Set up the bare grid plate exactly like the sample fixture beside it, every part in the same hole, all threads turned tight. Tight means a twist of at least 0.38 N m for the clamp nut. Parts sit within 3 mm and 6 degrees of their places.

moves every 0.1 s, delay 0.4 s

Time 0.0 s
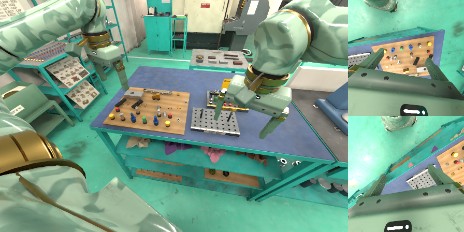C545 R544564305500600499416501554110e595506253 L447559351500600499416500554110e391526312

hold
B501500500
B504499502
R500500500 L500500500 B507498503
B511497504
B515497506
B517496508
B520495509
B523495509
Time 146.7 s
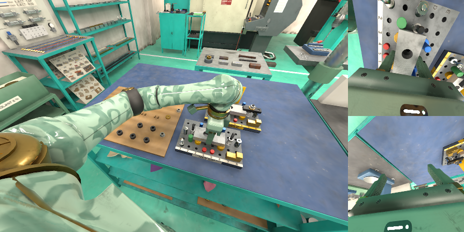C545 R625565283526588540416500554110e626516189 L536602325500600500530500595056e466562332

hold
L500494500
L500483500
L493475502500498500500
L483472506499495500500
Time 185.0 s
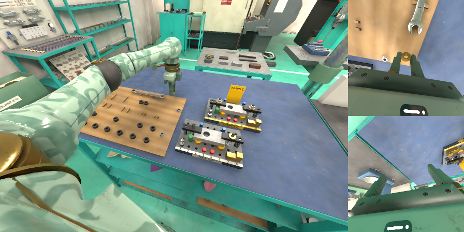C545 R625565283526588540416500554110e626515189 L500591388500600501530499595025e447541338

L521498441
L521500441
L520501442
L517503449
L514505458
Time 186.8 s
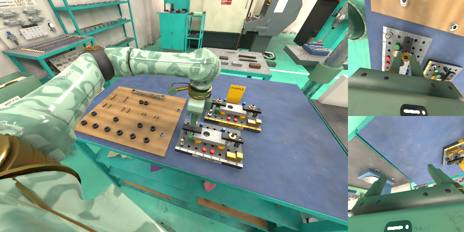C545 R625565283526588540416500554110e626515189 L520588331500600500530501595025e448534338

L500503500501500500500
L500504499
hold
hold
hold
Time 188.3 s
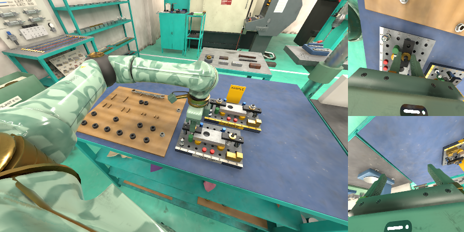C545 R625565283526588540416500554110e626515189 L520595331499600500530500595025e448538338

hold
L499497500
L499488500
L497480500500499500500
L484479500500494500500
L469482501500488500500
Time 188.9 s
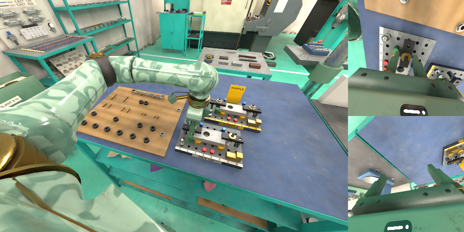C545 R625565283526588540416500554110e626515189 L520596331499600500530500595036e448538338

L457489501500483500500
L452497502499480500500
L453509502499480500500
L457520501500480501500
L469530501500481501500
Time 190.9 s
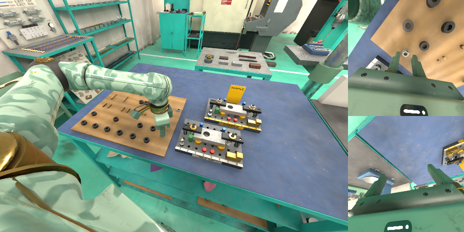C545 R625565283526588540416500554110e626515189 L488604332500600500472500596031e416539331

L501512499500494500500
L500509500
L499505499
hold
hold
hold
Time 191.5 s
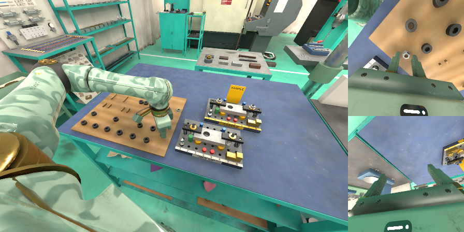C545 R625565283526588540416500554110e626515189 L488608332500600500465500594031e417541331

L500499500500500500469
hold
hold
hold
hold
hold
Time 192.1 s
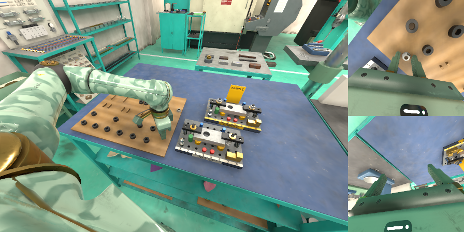C545 R625565283526588540416500554110e626515189 L488609332500600500465500594016e417541331

L501489499500498500500
L502476499500497500500
L506464499500495500500
L514457497500492500500
L529458494500490500500
L543464491500489501500
L554477490500489501500
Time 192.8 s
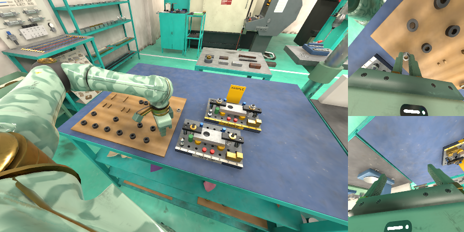C545 R625565283526588540416500554110e626515189 L489602332500600500462500592016e418537332

L560490489500489500500
L561497488500489499500
L561499488500489499500
L561500488500489499500
L560501488501489498500
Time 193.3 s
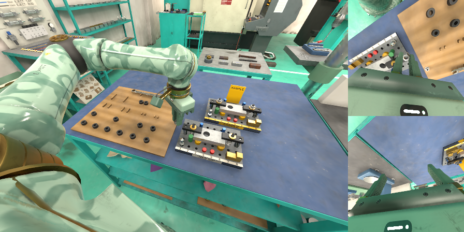C545 R625565283526588540416500554110e626515189 L510584328498600500444499583016e443525337

L553503490501490498500
L544505492500492499500
L531508494500495499500
L518509497501497499500
L508506499
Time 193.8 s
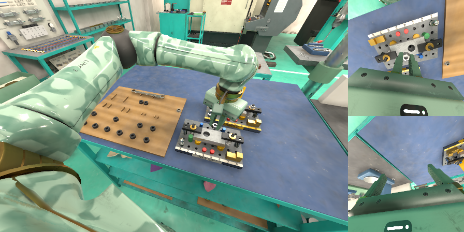C545 R625565283526588540416500554110e626515189 L543584322498600500428499569016e476523332

L502502500500500499500
hold
hold
hold
hold
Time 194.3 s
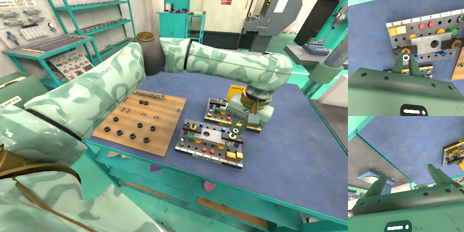C545 R625565283526588540416500554110e626515189 L556587319499600500423499564016e485525328

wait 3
L499501500
L499503500
L499504500
L499504500
L500503500
L500503500
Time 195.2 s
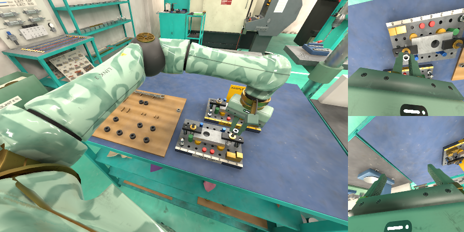C545 R625565283526588540416500554110e626515189 L555588320499600500423499564016e485525329

hold
hold
hold
hold
L499503499
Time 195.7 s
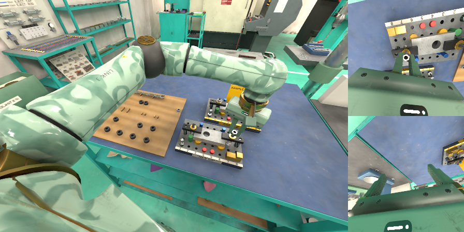C545 R625565283526588540416500554110e626515189 L555590320499600500423499564016e485527329

L499506499
L499506500
L500504500500504500500
L499502499500522500500
L499500499500542500500
L499500499500552500500
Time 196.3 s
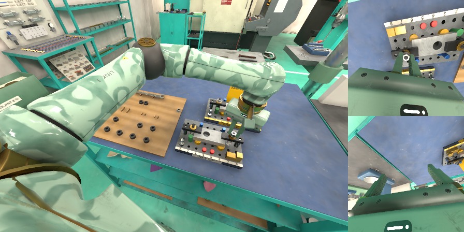C545 R625565283526588540416500554110e626515189 L555592320499600500423499564016e485528329

L499500499500553500500
L499500499500553500500e500520500
L499500499500554500500
L499500499500554500500
L499500499500553500500
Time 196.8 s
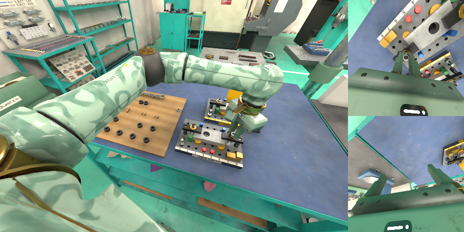C545 R625565283526588540416500554110e626515189 L555593320500600500486500599016e484534330

L499500499500553500500
L499500499500553500500
L499500499500553500500
L499500499500554500500
L499500499500554500500e502519496
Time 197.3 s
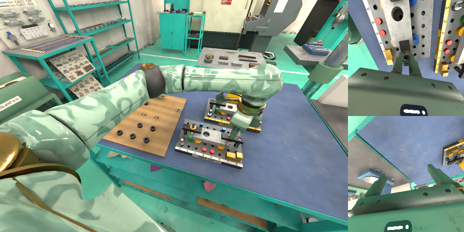C545 R625565283526588540416500554110e626516189 L555593320500600500578500563016e484544329

L499500499500553500500
L499500499500553500500
L499500499500553500500
L499500500500553500500
L499500500500553500500
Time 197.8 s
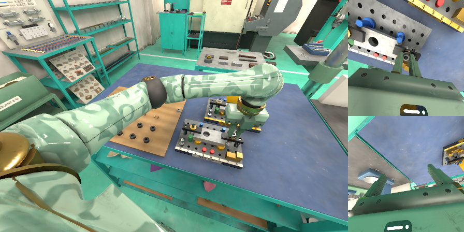C545 R625565283526588540416500554110e625515189 L555593319500600500594500467016e485552327

L499500500500553500500e501508496
L499500500500553499500e500503499
L499501500500553500500e499501500
L499501500500549500500
L499500500500530500500
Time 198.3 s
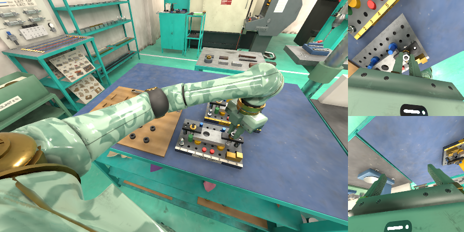C545 R625565283526588540416500554110e626515189 L555593320500600500521500402016e486559325

L499500500500510500500
hold
L499500500500500500500
hold
L499500500500500500510
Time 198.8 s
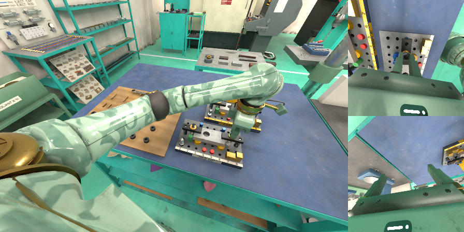C545 R625565283526588540416500554110e626515189 L555593320501600499455500411016e487560324

hold
L499500499
hold
L500499499500496500500
L500499500500476500500
L500499500500454500500
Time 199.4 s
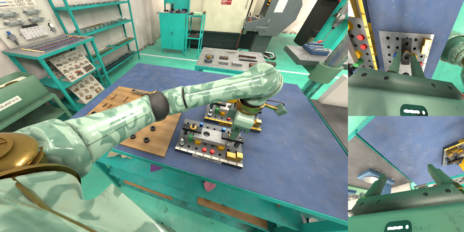C545 R625565283526588540416500554110e626515189 L555593320500600499455500411026e487560324

L499499500500445500500
L499499500500443500500
L500499500500443500500
L500499499500443500500
L500499499500444500500
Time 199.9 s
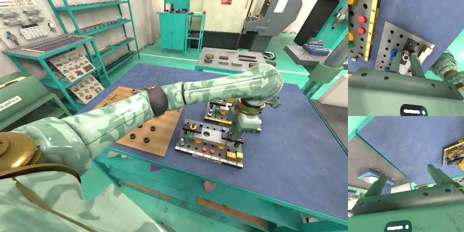C545 R625565283526588540416500554110e626515189 L555593320501600500511500401026e485555326

L499499500500444500500
L499499500500444500500e498487502
L500499500500444500500
L500499499500444500500
L500499499500444500500
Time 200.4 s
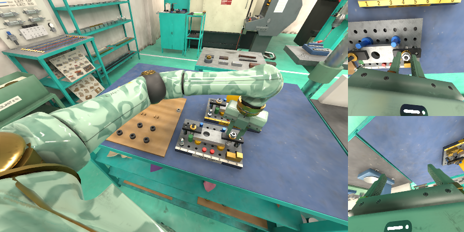C545 R625565283526588540416500554110e626515189 L555593320500600501593500464026e484545329

L499499500500443499500
L499499500500443499500
L499499500500443500500
L500499499500444500500
L500499499500444500500
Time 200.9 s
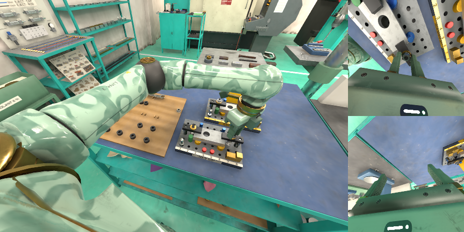C545 R625565283526588540416500554110e626516189 L555593320500600501575499566026e484537330

L500499499499443500500
L499499500499444500500
L499499500500443500500
L500499499500443500500
L500499499500444500500
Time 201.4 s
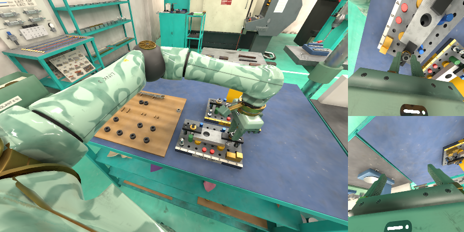C545 R625565283526588540416500554110e626515189 L555593320499600500476500597026e485527329

L500499500500444500500
L499500500500448499500
L499500500500467499500
L500499499500489500500
hold
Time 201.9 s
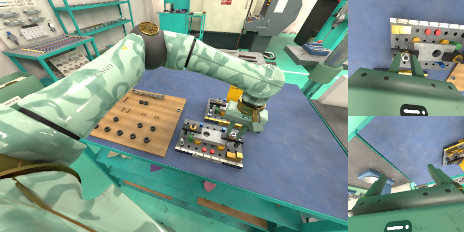C545 R625565283526588540416500554110e626516189 L555593320499600499403499524026e487518326

hold
L499499500500501500474
hold
L500500500500500500500
hold
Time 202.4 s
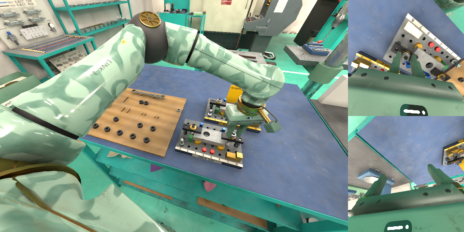C545 R625565283526588540416500554110e626516189 L555593320500600499400500494026e487515325

L499500500500504500500
L499500499500524500500
L499500499500544500500
L499500500500553500500
L499500500500556500500
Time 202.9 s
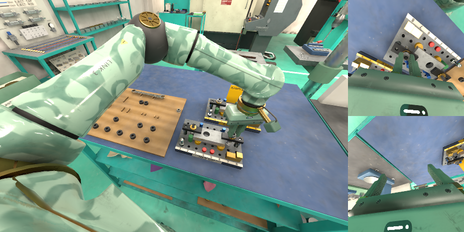C545 R625565283526588540416500554110e626516189 L556593320500600499400500497016e487516325

L499500500500556500500
L499500500500555500500
L499500500500554500500
L499500500500555500500
L499500500500555500500
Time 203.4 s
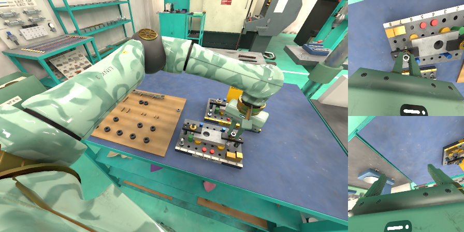C545 R625565283526588540416500554110e626516189 L555593320500600500441500581016e485525328

L499500500500555500500
L499500500500555500500
L499500500500555500500
L499500500500555500500
L499500500501555500500
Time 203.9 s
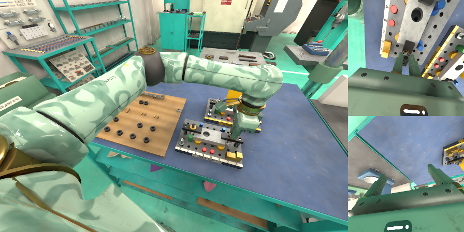C545 R625565283526588540416500554110e626516189 L555593320500600500542500591016e484534330

L499500500500555500500
L499500500500555500500
L499500500500555500500
L499500500500555500500
L499500500500556499500
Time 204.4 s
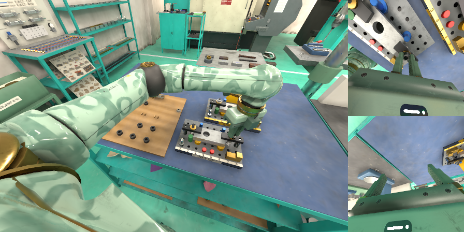C545 R625565283526588540416500554110e626516189 L555593320500600500600500508016e484543329

L499500500500556499500
L499500500500555500500
L499500500500555500500
L499500500500555500500
L499500500500551500500
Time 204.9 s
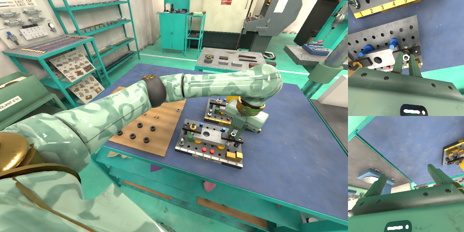C545 R625565283526588540416500554110e626516189 L555593320501600500555500417016e485551328

L499500500500531500500
L499500500500511500500
hold
hold
L499500500500499500510
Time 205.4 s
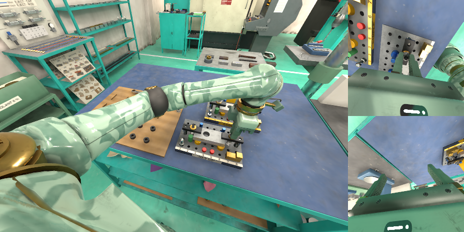C545 R625565283526588540416500554110e626516189 L555593320500600500469500405016e486558325

hold
hold
hold
L500499499500496500500
L500499499500476500500e499496502
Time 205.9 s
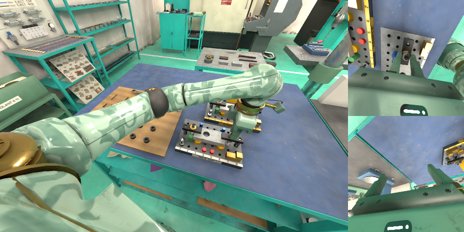C545 R625565283526588540416500554110e626516189 L555593320500600500467500405026e486558325

L500499499500454500500
L500499499500445500500
L499499500500443500500
L499499500500443500500
L500499500500443500500e498487504
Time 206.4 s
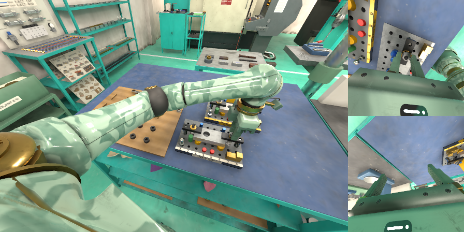C545 R625565283526588540416500554110e626515189 L556593320500600500503500400026e486555326

L500499500500443500500
L499500500500443500500
L499499500500444500500
L500499499500444500500
L500499499500444500500
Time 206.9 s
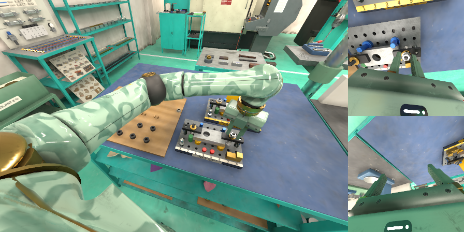C545 R625565283526588540416500554110e626515189 L555593320500600500591500458026e484546329

L500499499500443500500
L499499500500443500500
L499499500500444500500
L499499500500444500500
L500499499500444500500
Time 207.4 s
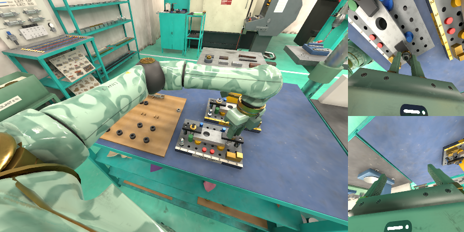C545 R625565283526588540416500554110e626515189 L555593320500600501579500561026e484537330

L500499499500443500500
L500499500500443500500
L499499500500444500500
L499499499500443500500
L500499499500444499500
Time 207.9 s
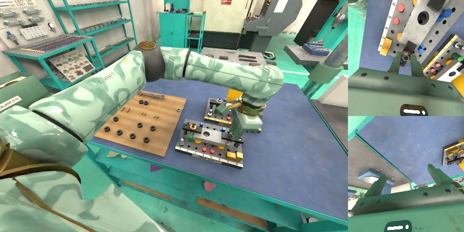C545 R625565283526588540416500554110e626515189 L555593320499600500483499599026e485527329

L500499499500444499500
L499500500500444500500
L499500500500447500500
L500499500500468500500
L500499500500489500500
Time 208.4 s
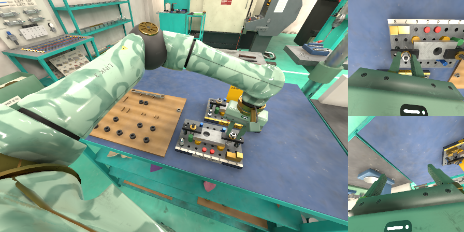C545 R625565283526588540416500554110e626515189 L555593320500600500405500531026e487518326

hold
hold
L500499499500501500474
hold
hold
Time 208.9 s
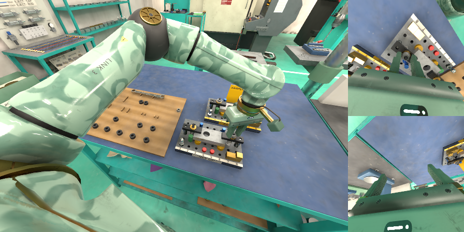C545 R625565283526588540416500554110e626515189 L555593320499600500402499480026e488514324

hold
L499499499500504499500
L499500499500524500500
L499500499500545500500
L499500499500555500500
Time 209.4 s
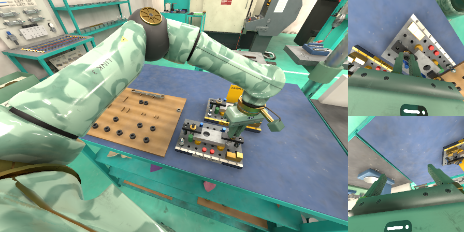C545 R625565283526588540416500554110e626515189 L555593320499600500402499481016e488514324

L499500499499558500500
L499500499499557500500
L499500499500557500500
L499500500500557500500
L499500500500557500500
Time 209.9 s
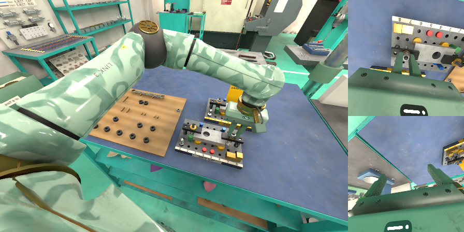C545 R625565283526588540416500554110e626515189 L555593319500600500417500556016e486521327

L499500500500557500500
L499500500500556500500
L499500500500556500500
L499500500500557500500
L499499500500557500500
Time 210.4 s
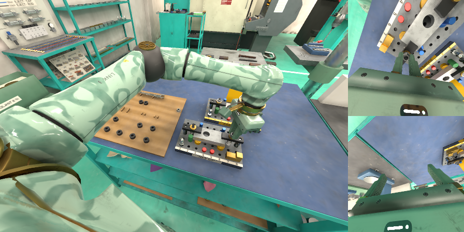C545 R625565283526588540416500554110e626515189 L555593320500600500512500599016e484531329

L499499500500556500500
L499500500501556500500
L499500500501557500500
L499500500500556500500
L499500500500556500500
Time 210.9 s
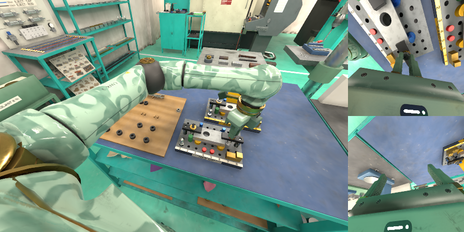C545 R625565283526588540416500554110e626515189 L555593320500600500593500536016e484541330

L499500500500557500500
L499500500500557500500
L499500500500557500500
L499500500500556500500
L499500500500556500500
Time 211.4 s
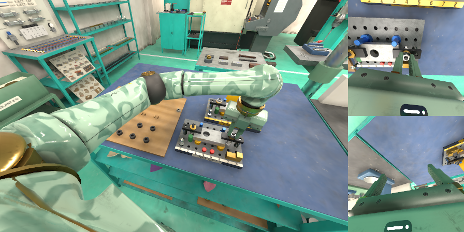C545 R625565283526588540416500554110e626515189 L555593320500600500575500434016e484549328

L499500500500552499500
L499500500500532499500
L499500500500511500500
hold
hold
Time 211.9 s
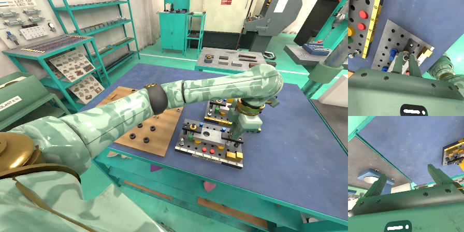C545 R625565283526588540416500554110e626515189 L555593320500600500479500402016e486557326

L499500500500500500510
hold
hold
L500499499
L500499499500486500500e501498500
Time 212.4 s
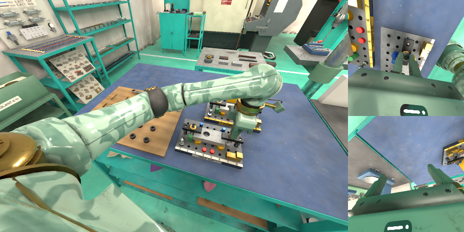C545 R625565283526588540416500554110e626515189 L555593320501600500469500405026e486558325

L500499499500463500500
L499499499500448500500
L499500500500444500500
L500499500500444500500
L500499500500443500500e499486504
L499499500500443500500
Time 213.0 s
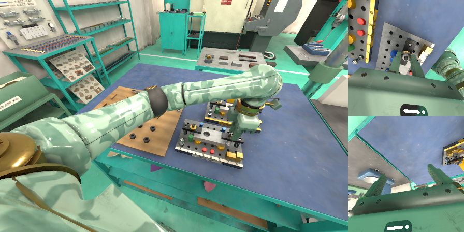C545 R625565283526588540416500554110e626515189 L555594320501600500506500400026e485554327

L499499499500444500500
L500499499500443500500
L500499499500444500500
L500499500500444500500
L499499500500443500500
